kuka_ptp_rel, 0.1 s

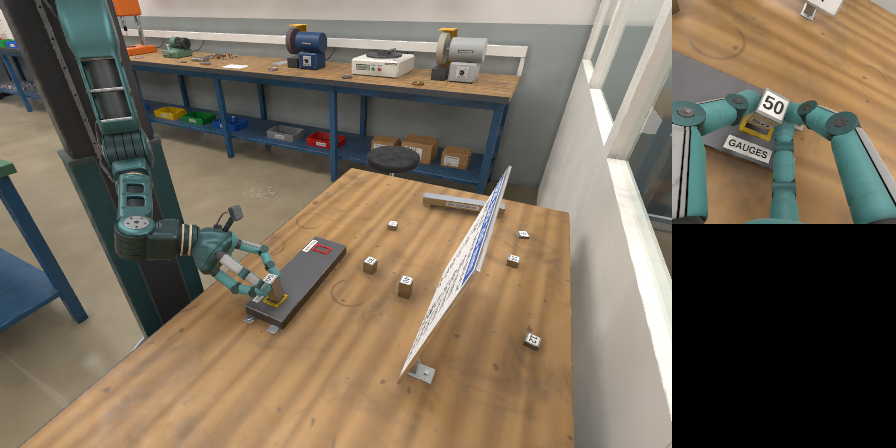R joints 21 5 77 73 -84 21, 540 29 71, 79 34 -51, 31 -94 -14, 14, tips 0 -32 152, 6 4 151, -5 3 152. Torso joints 811. Base. Camera 999 -226 540, -60 59 -55, 71 71 -1

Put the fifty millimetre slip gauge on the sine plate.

PTP_REL {A1 0.24, A2 -0.04, A3 0.09, A4 -0.03, A5 -0.24, A6 -0.02}
GRIP(14.3)
